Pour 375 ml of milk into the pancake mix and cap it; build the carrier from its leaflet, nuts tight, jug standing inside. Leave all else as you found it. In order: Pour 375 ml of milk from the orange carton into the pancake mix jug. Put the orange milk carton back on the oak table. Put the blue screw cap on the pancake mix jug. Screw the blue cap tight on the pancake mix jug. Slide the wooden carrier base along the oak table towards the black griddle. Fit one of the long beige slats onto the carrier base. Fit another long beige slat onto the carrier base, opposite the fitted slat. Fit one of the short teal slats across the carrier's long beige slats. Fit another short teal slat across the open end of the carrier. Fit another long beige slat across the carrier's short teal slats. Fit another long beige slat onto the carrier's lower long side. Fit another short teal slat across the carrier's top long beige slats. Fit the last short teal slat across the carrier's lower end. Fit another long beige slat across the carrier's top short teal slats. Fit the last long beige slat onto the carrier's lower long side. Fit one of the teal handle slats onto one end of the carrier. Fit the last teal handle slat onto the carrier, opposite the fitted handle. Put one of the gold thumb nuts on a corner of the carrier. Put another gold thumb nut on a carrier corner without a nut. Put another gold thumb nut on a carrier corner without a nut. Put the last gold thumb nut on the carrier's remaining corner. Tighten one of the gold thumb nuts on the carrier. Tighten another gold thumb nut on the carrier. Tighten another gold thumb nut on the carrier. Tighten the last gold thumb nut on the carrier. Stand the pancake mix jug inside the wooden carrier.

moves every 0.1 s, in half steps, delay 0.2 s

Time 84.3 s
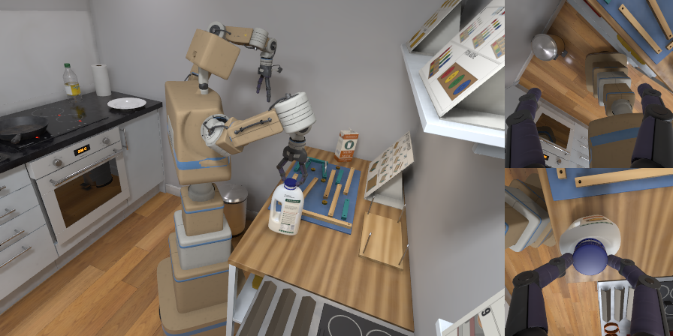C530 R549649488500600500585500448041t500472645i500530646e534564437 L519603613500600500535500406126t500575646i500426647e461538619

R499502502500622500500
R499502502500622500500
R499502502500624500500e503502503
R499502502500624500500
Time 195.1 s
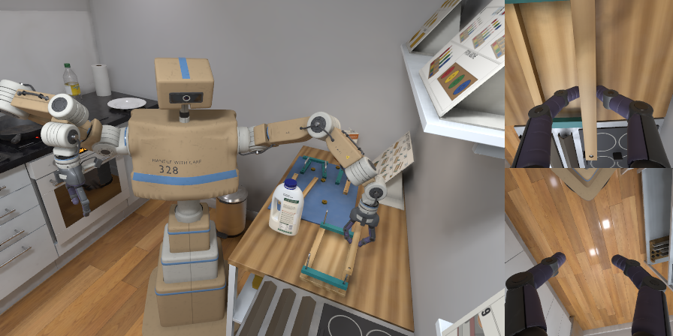C530 R381647425500600499575500434062t500460646i500539647e334576453 L607681443499600500591501459015t500515645i500483646e568590485

L497514503
L497532503500500503500
L499544502
L499542502
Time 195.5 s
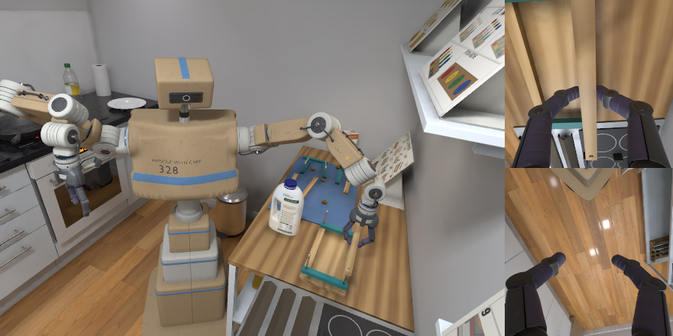C530 R381647425500600499575500434062t500460646i500539647e334576453 L607683443499600500591501459015t500515645i500483646e568590484

L497542503
L497538503
L497526503
L497514503
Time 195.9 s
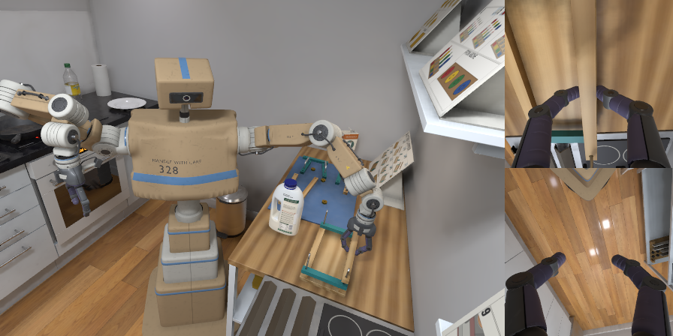C530 R381647425500600499575500434062t500460646i500539647e334576453 L607692443498600501591502459015t500515645i500483646e570596483

hold
hold
hold
Lt500476488i500538478
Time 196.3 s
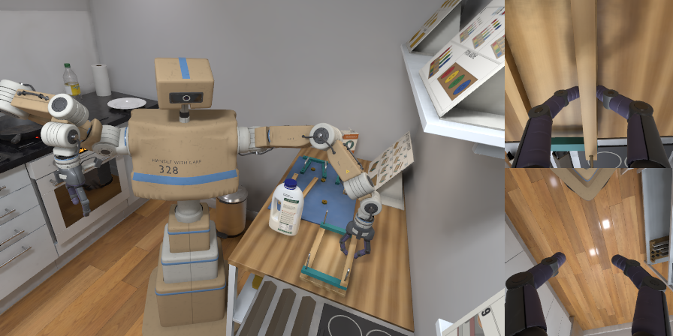C530 R381647425500600499575500434062t500460646i500539647e334576453 L607696443498600501591502459015t500515645i500483646e571599482

Lt500492497i500514495
Lt500501500i500499500
L499496502t500503500i500497500
Lt500504500i500495500
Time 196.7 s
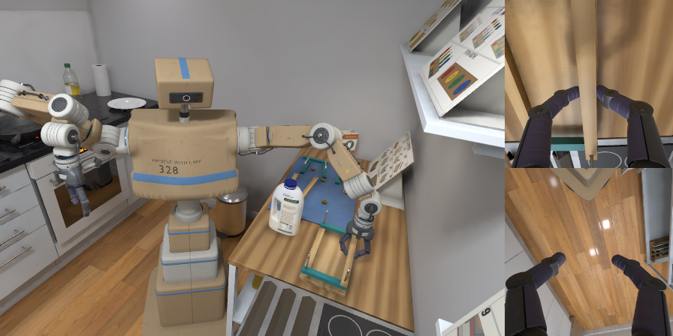C530 R381647425500600499575500434062t500460646i500539647e334576453 L607695443498600501591502459016t500516645i500483646e571599483

Lt500507500i500494500
Lt500507500i500494500
Li500497500
hold
